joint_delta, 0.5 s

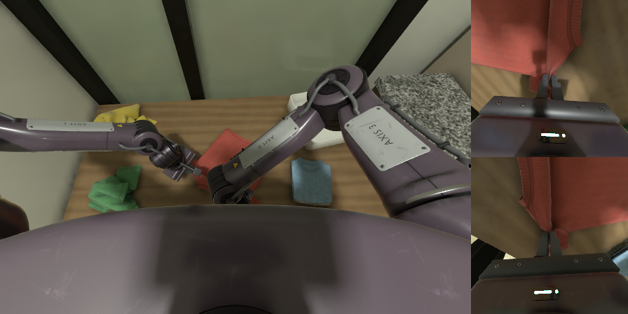R joints 78 -4 -128 108 -69 -30 148, 260 -21 36, 18 -12 -98, 81 -54 21, 4. L joints 77 50 -120 110 -41 -25 18, 393 179 38, 17 -12 -98, -82 54 -21, 5. Torso joints 812. Base. Head 0 64. Camera 117 2 722, 43 0 -90, 0 -100 0

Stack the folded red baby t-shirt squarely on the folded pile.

R504533494499541504451496 L492467508462482519513502 B500500500
